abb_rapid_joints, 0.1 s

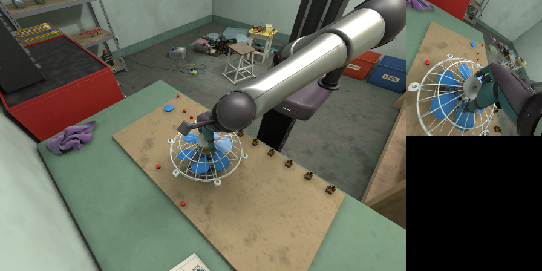R joints -50 52 -63 84 9 78 106, 532 -5 169, 4 -1 -100, -40 -91 -1, 57, tips 15 -3 125, 15 94 127, 6 44 63, -10 42 56, -22 41 51. Torso joints 667. Base. Camera 795 263 626, -45 -48 -76, -70 71 -3
MoveAbsJ [-49.7,51.7,-62.9,84.3,9.4,77.9,106.2], vmax, fine, tool0;
g_MoveTo 57.0;
Set_thumb [14.7,-2.6,125.2];
Set_index [15.0,94.4,126.8];
Set_middle [6.0,44.4,63.2];
Set_ring [-10.0,42.2,56.2];
Set_little [-21.9,41.1,51.2];
Set_torso [667.4];
Set_base [0.0,0.0,0.0];

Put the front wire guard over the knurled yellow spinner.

g_MoveTo 83.5;
Set_thumb [28.1,-27.9,116.1];
Set_index [16.0,108.7,122.3];
Set_middle [6.0,45.4,62.2];
Set_ring [-10.0,42.7,55.6];
Set_little [-21.7,41.6,51.2];
Set_base [-0.1,0.1,0.0];
